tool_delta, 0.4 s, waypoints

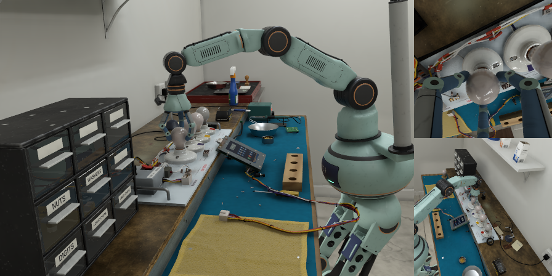R -111 357 1343, 0 100 1, 91 -1 40, 55, tips 0 -36 146, 30 19 147, -30 18 146. Base. Camera 1385, -1 27 96, 100 4 0

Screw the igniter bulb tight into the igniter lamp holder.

R499500499500500501510t500494500i506501500m496504500 B500500500
